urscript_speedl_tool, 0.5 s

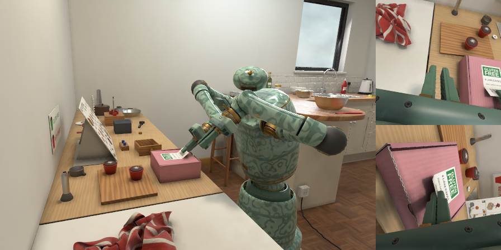R -3 356 1009, -71 62 -34, -58 -79 -21, 0. L 58 256 809, -71 67 -19, -27 0 96, 10. Base. Camera 448, 1 23 97, 100 -3 0

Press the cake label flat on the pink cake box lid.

speedl(in_tool([0.000, -0.001, 0.001, 0.00, 0.00, 0.00]), a=5) # right
rq_move(225) # right
speedl(in_tool([0.000, 0.000, 0.000, 0.00, 0.00, 0.00]), a=5) # left
rq_move(232) # left
set_base([0.000, 0.000, 0.000])
